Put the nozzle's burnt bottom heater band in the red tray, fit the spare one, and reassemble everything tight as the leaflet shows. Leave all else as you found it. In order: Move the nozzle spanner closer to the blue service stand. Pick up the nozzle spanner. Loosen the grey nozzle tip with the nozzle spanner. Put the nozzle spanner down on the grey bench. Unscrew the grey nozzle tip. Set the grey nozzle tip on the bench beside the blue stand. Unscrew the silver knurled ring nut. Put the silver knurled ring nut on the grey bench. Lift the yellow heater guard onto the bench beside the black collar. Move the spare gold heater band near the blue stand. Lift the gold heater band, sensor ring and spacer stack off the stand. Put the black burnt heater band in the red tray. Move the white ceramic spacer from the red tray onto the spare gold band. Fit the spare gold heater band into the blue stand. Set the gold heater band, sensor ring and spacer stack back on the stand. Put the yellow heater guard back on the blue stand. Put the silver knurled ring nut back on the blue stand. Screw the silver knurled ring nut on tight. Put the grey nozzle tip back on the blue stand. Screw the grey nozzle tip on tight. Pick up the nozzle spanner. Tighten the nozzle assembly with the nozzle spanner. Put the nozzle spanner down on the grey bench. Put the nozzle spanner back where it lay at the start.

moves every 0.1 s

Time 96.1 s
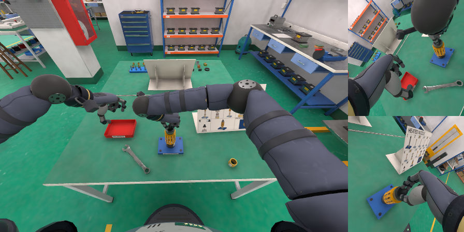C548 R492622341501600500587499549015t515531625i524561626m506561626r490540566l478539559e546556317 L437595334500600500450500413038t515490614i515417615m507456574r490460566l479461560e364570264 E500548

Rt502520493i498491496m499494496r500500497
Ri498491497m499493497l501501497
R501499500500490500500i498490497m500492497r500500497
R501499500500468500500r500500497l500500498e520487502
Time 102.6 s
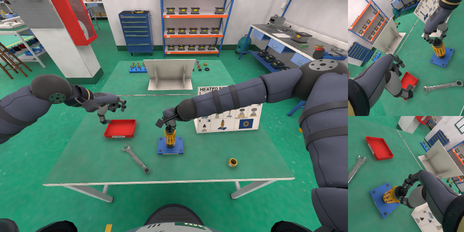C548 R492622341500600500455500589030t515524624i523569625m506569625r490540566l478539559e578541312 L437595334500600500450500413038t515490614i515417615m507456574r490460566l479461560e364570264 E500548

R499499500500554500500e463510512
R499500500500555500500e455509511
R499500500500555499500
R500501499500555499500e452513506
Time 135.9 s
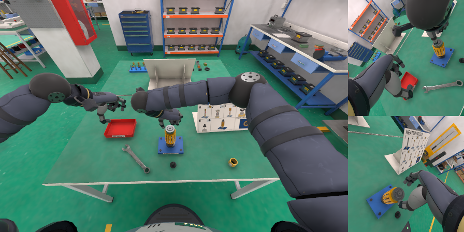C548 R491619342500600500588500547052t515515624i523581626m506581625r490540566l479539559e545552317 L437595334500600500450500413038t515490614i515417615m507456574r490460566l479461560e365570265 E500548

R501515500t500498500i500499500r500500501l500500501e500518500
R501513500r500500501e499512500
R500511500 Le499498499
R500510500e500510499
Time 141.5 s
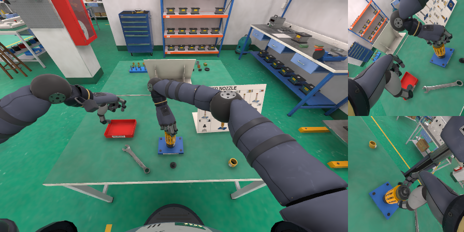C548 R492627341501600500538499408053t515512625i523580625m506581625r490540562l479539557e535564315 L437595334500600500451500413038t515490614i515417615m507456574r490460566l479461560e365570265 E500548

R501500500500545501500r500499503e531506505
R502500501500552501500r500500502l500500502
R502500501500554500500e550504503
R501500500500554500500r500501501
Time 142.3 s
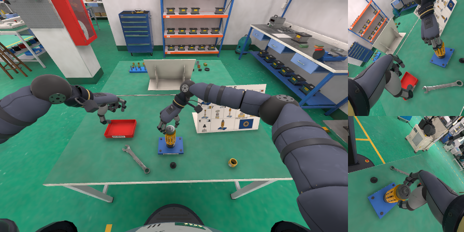C548 R492628342501600500409501459053t515513625i523580625m506581625r490540566l479539559e574567313 L437595334500600500450500413038t515490614i515417615m507456574r490460566l479461560e365570264 E500548

R500500499500549501500e537481490
R500499499501542501500e524471494
R499499499501534501500
R500500500500531501500
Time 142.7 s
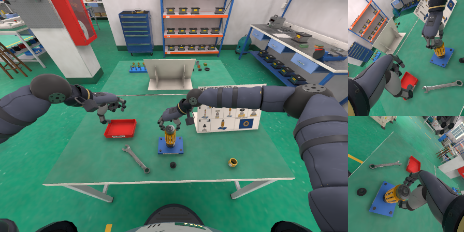C548 R492627342500600500401500516053t515513625i523580625m506581625r490540566l479539559e585556311 L437595334500600500451500413038t515490614i515417615m507456574r490460566l479461560e365570265 E500548

R500500500500529501500e498466500
R500500499500527500500
R500499498500526500500
R500500499500526500500
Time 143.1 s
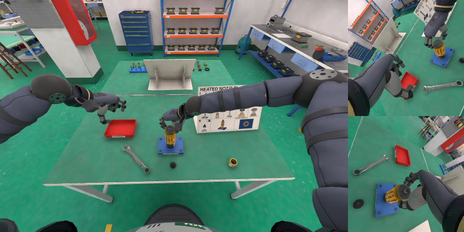C548 R492627341500600500415500553053t515513625i523580625m506581625r490540566l479539559e584546311 L437595334500600500450500413038t515490614i515417615m507456574r490460566l479461560e365570265 E500548

R500500500500532500500
R500500501500540500500
R499499501500546500500e483519507 Le500499500
R499499500500550500500
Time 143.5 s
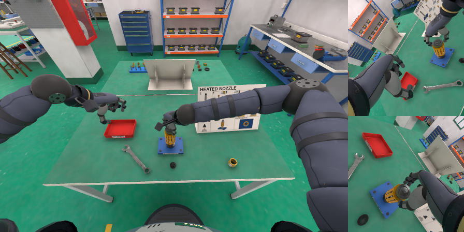C548 R492627342500600499459500591053t515513625i523580625m506581625r490540566l479539559e580553312 L437595334500600500450500413038t515490614i515417615m507456574r490460566l479461560e364570264 E500548

R499500500501553500500e462514511
R499500500501554499500
R499500500500554499500e453514508
R500501499499554499500
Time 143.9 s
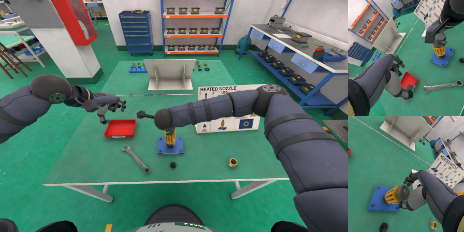C548 R492627342499600501536500593053t515513625i523580625m506581625r490540566l479539559e564560316 L437595334500600500451500413038t515490614i515417615m507456574r490460566l479461560e365570264 E500548

R500500499499554499500e454514502
R500501499499553499500e457502500
R500500499500545499500e465499499
R500500499500525499500
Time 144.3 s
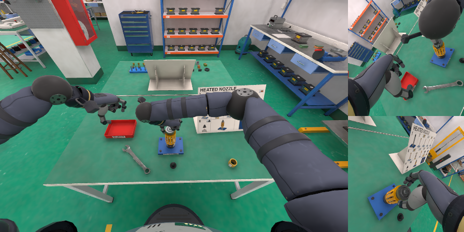C548 R492628342500600501585500553053t515513625i523580625m506581625r490540566l479539559e547563316 L437596334500600501451500413038t515490614i515417615m507456574r490460566l479461560e365570264 E500548

R500500499499508499500
hold
Rt500507500i500493500m500494500
Rt500502500i500498500m500497500
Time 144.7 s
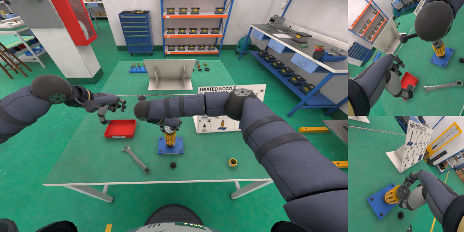C548 R491627342501600500588499547047t515516625i523577625m506578625r490540566l479539559e545563316 L437595334500600500450500413038t515490614i515417615m507456574r490460566l479461560e364570264 E500548

Rt501511498i500495499m500495499r500500499l500500499
Rt502521496i499491499m500491498r500500497l500500498
R501500500t503532491i499485497m500486496l501500497
Ri499485497r500500497
Rt503531491i499484497m499486496r500500497l501501497
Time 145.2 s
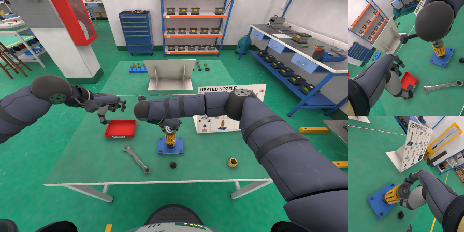C548 R491628341501600500588499547040t515520624i524575625m507574624r490540563l479539557e546563316 L437596334500600500450500413038t515490614i515417615m507456574r490460566l479461560e365570264 E500548

Rr500500497
Rr500500497l500500498
R501500500r500501497l500500498
hold
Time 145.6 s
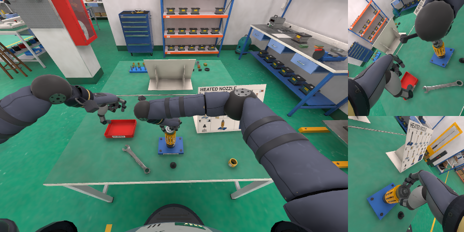C548 R492627341501600500588499547040t515519624i524574625m506574624r490540559l479539554e546563316 L437596334500600500450500413038t515490614i515417615m507456574r490460566l479461560e365570264 E500548

R501500500500492500500
R501500500500472500500r499501498l500501498e519488502
R501500501500455501500
R501500501500448500500e538480501
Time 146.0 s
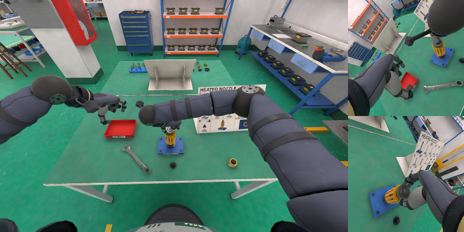C548 R492628342500600500566500575040t515519624i524574625m505574624r490541557l479540552e553560317 L437596334500600500450500413038t515490614i515417615m507456574r490460566l479461560e365570264 E500548

R501500500500447500500r500502499l500501499
R501500501500446500500e543482496
R500500501500446500500 Le500501501
R500500500500446500500e544487490
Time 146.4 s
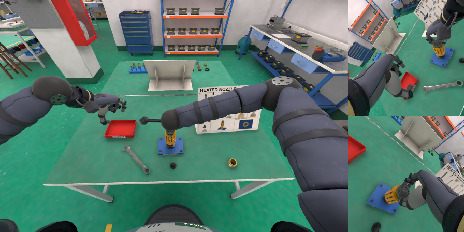C548 R492628342501600500493500600040t516519624i524574625m505573624r490543556l478541551e570552316 L437596334500600501450501413038t515490614i515417615m507456574r490460566l479461560e365570264 E500548

R501500500500447501500e537486489
R500501500499450501500
R500501499499454500500
R500500499500464501500t500531490e502476496
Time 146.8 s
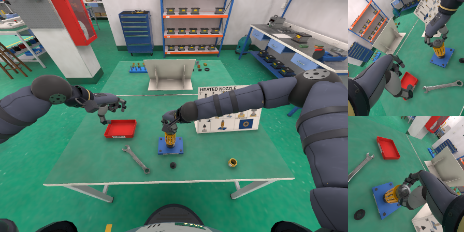C548 R491627341501600500429501570040t516520624i524575625m505574625r490543556l478541551e581545312 L437596334500600500450500413038t515490614i515417615m507456574r490460566l479461560e364569264 E500548

R500501499500474501500
R500501499499479500500
R500500501499481500500
R500500501500481500500e502508501
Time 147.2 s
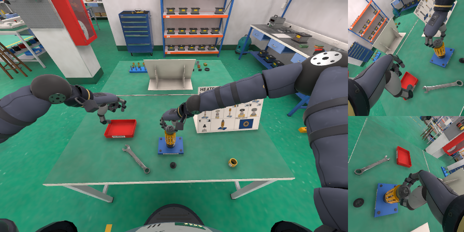C548 R492627341500600500409500542040t514520624i524574625m505574625r490543556l478541551e578536311 L437595334500600500451500413038t515490614i515417615m507456574r490460566l479461560e365569264 E500548

R500500501501478500500e517535500
R500500501500474500500e520551499
R500500501500471500500e512555499 Le500499500
R500500500500469500500e502550499
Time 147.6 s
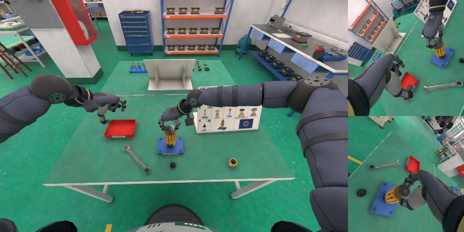C548 R491627341500600500400500507040t515520624i524574625m505574625r490543556l478541551e584554311 L437595334500600500450500413038t515490614i515417615m507456574r490460566l479461560e364569264 E500548

R500500500500462500500
R500500501500453500500
R500500500500447500500
R500500500500446500500
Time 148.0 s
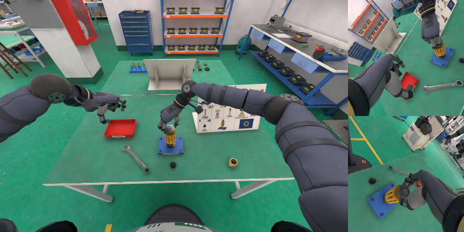C548 R492627341499600500416499446040t514520624i524574625m505574625r490543556l478541551e574566313 L437595334500600500451500413038t515490614i515417615m507456574r490460566l479461560e364569264 E500548

R500501500500446499500
R500500500501446499500t503530491i498484496m501486496e442496506
R500500500501446499500
R500500500501446499500e447491498
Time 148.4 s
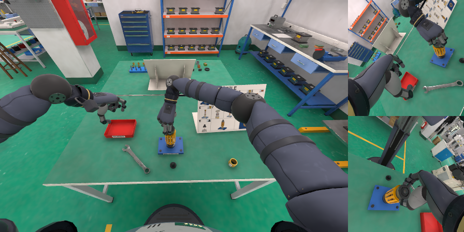C548 R492627341499600499479499402040t514520624i523574625m506574625r490543556l478541551e550567316 L437595334500600500450500413038t515490614i515417615m507456574r490460566l479461560e365569264 E500548

R500500499501446499500
R500500500501449499500t502525494i499487497m500489497
R501500500501466499500t500510498i499495499m500496499
Rt499500500i500501500m500501500
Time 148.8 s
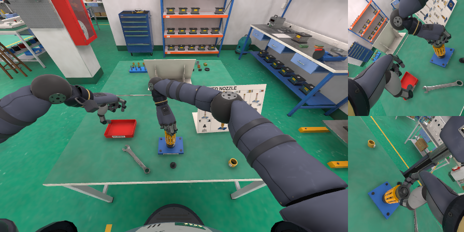C548 R492627341499600499545499411041t516519624i524574625m507574625r490543556l478541551e536565315 L437595334500600500450500413038t515490614i515417615m507456574r490460566l479461560e365569264 E500548

R501500500501497499500t499499500i500502500m500502500
Rt499498500i500503500m500504500
Rt499497500i500504500m500504500
Rt500494500i500505500m500506500r500499502l500499501
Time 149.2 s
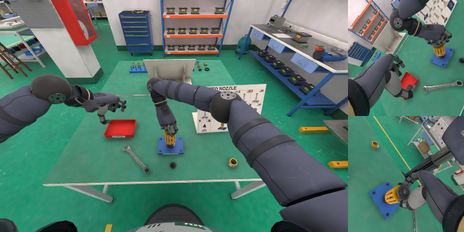C548 R492627341500600499547499412047t515516624i524578625m507578625r490543556l478541551e535564315 L437595334500600500450500413038t515490614i515417615m507456574r490460566l479461560e364569264 E500548

Rt500496500i500503500m500503500r500498506l500498505
Rt500498500r500498504l500499504
Rt500501500r500497504l500500504
R500500500500502500500r500498504l501499504
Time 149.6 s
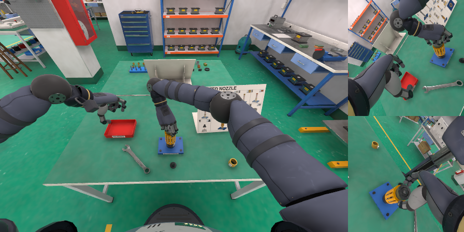C548 R492627341500600499547499412054t515512624i524580625m507581625r490540561l478540555e535564315 L437595334500600500450500413038t515490614i515417615m507456574r490460566l479461560e364569264 E500548

R500500500500520500500l501499504e509500502
R501501500500540500500
R502500501500551500500r500501501
R502500500500554500500r500501501e548506504
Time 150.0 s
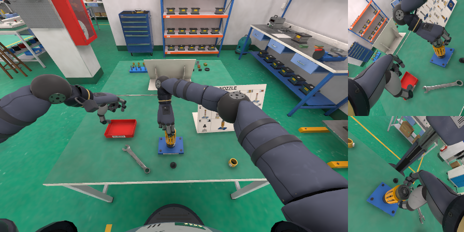C548 R492627341500600500501500400053t515513624i524581625m507581625r490539564l479539559e544566316 L437595334500600500450500413038t515490614i515417615m507456574r490460566l479461560e365569264 E500548

R501499500500554500500r500501501
R501499500500554501500e557503498
R500500500500554501500r500500501
R500499500500554501500
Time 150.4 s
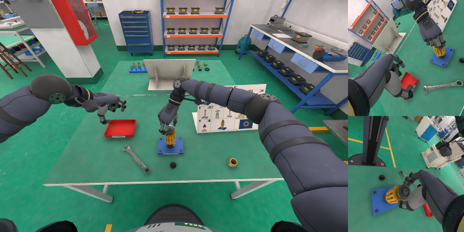C548 R492627342501600500430501429053t515513624i524581625m507581625r490540566l479539559e567567315 L437595334500600500450500413038t515490614i515417615m507456574r490460566l479461560e364569264 E500548

R500499500500553501500e550494488
R501499500501552501500
R500499500501545501500e530475492
R500499499500536501500e517470496 Le501503501
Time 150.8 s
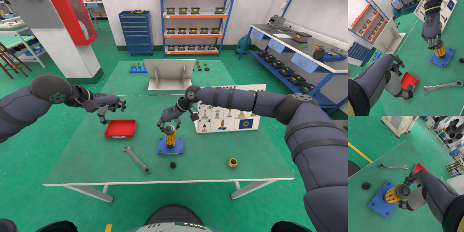C548 R492628342501600500400501494053t515513624i524581625m507581625r490540566l479539559e583562311 L437596334500600500450500413038t515490614i515417615m507456574r490460566l479461560e364569264 E500548

R500499500500532501500
R500500499500531501500e504478499
R500499499500530501500e503492499
R500500499500529500500
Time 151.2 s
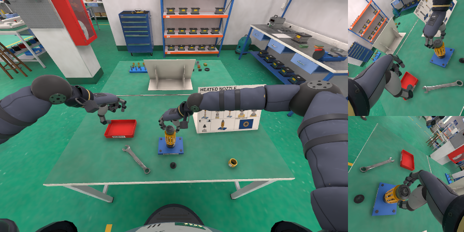C548 R492627341500600500406500533053t515513624i524581625m507581625r490540566l479539559e586553310 L437596334500600500450500413038t515490614i515417615m507456574r490460566l479461560e365570264 E500548

R500501499500530500500
R499500500500535500500
R499499501500541500500
R499499501501547500500
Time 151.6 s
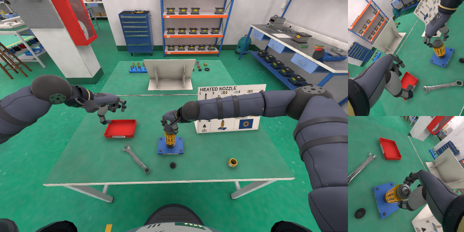C548 R492627341500600499438500578053t515513624i524581625m507581625r490540566l479539559e585558311 L437596334500600500451500413038t515490614i515417615m507456574r490460566l479461560e365570264 E500548

R500500501501551500500e469516510
R500500500500553500500
R499500500500553499500e453511511
R499500500500554499500
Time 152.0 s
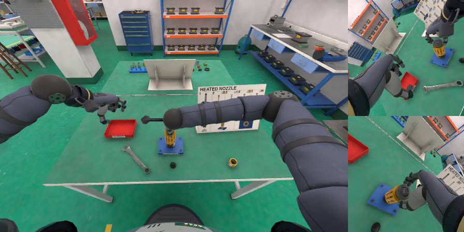C548 R492627342499600500509500600053t515513624i524581625m507581625r490540566l479539559e570564315 L437595334500600500451500413038t515490614i515417615m507456574r490460566l479461560e365570265 E500548

R500500500500554499500
R500501498499554499500e452503503
R500501498498553499500e453483503
R500499500499544498500e461476502
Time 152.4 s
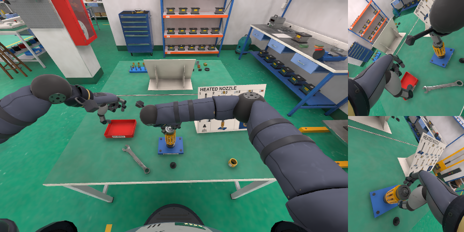C548 R491628341499600501577500564053t515513624i524581625m507581625r490540566l479539559e551565316 L437596334500600500450500413038t515490614i515417615m507456574r490460566l479461560e365570264 E500548

R500499500500524499500
hold
hold
Rt500508500i500492500m500493500
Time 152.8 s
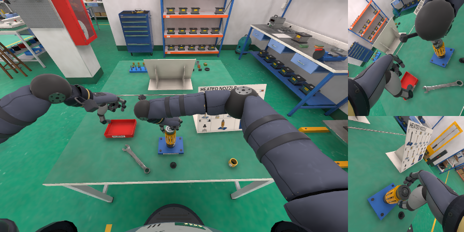C548 R492627342500600501588500547053t515513624i524581625m507581625r490540566l479539559e546562316 L437595334500600500450500413038t515490614i515417615m507456574r490460566l479461560e365570264 E500548

Rt500502500i500498500m500497500
Rt501512499i500495500m500495500r500500499l500500499
Rt502522496i499492499m499492498r500500497l500500497
Rt503531491i499486497m499487496l501500497
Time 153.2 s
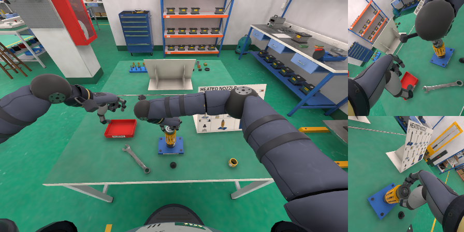C548 R492627342500600501588500547042t515519624i524576625m506576625r490540565l478539558e546562317 L437595334500600500450500413038t515490614i515417615m507456574r490460566l479461560e365570265 E500548

Rt503528492r500500497
Rt503531491i499483497m500485496r500500497l501501498
Rl501501498
Rr500500497l500500498
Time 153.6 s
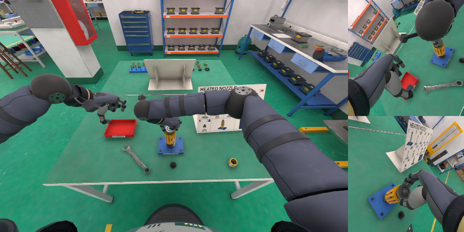C548 R491627342500600501588500547040t515520624i524574625m506574625r490540561l479540555e546562317 L437595334500600500450500413038t515490614i515417615m507456574r490460566l479461560e365570265 E500548

R501500500r500500497l500500498
hold
R501500500500490500500
R501500501500469500500r500501498l500501498
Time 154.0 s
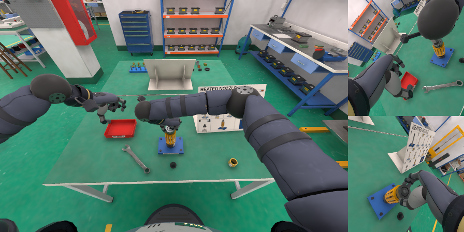C548 R492627341500600501583500556040t515520624i524574625m506574625r491540558l479540553e547561317 L437595334500600500450500413038t515490614i515417615m507456574r490460566l479461560e365570265 E500548

R501500501500453500500e530481502
R501500500500448500500
R501500501500447500500i498485496r499501499l500501499e540479498
R501500501500446500500
